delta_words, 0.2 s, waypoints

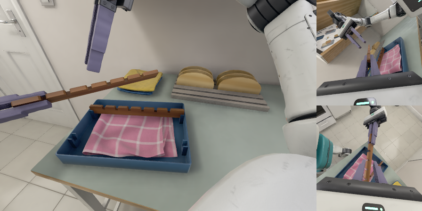R -144 104 286, -39 90 -22, -49 0 87, 30. L -248 165 228, 87 0 49, 37 64 -67, 10. Base. Head -37 38. Camera 333, 0 61 79, 100 0 0

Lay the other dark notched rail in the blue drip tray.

R right 0 tipnear 1 tipleft 1 L tipnear 8 tipright 4 close 9 B500500500
